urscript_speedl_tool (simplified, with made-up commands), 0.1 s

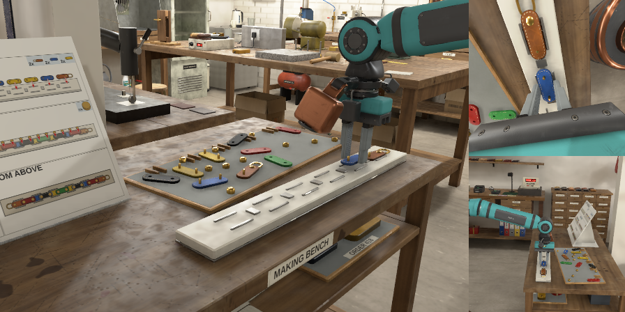R 246 289 884, 0 100 0, 73 0 -69, 27. Camera 333, 1 32 95, 100 -2 0

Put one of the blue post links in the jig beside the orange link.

speedl(in_tool([-0.001, -0.001, 0.013, 0.00, 0.00, 0.00]), a=5)
rq_move(204)
